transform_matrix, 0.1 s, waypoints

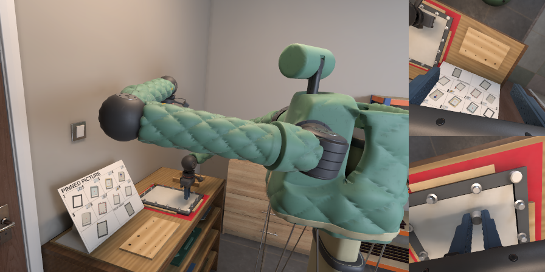R 570 -353 77, 1 1 -100, 19 98 1, 16. L 633 -98 511, 0 0 -100, 0 100 0, 110. Base. Camera 317 983 794, 13 -96 -25, -99 -15 6
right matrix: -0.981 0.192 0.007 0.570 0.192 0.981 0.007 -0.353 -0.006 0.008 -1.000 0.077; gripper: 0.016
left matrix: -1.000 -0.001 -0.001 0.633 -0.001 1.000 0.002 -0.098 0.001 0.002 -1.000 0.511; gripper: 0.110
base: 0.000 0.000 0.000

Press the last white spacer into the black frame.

right matrix: -0.980 0.200 0.002 0.519 0.200 0.980 0.001 -0.450 -0.002 0.001 -1.000 0.075; gripper: 0.000
left matrix: -1.000 -0.001 -0.001 0.634 -0.001 1.000 0.001 -0.097 0.001 0.001 -1.000 0.511
